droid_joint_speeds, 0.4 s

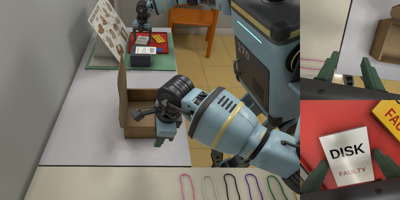R joints 84 75 -80 62 -89 72 -81, 432 -665 26, 0 -1 -100, -93 38 -1, 88. L joints 102 53 -77 103 87 -83 42, 519 250 181, 14 -19 -97, -15 -97 17, 44. Torso joints 455. Base. Camera 623 680 733, -13 -73 -67, -98 17 1

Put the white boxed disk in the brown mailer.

[0.00, 0.00, 0.00, -0.01, 0.00, -0.01, -0.01, 0.25, 0.00, 0.00, 0.00, 0.00, 0.00, 0.00, 0.00, 0.60, 0.000, 0.000, 0.000, 0.000]
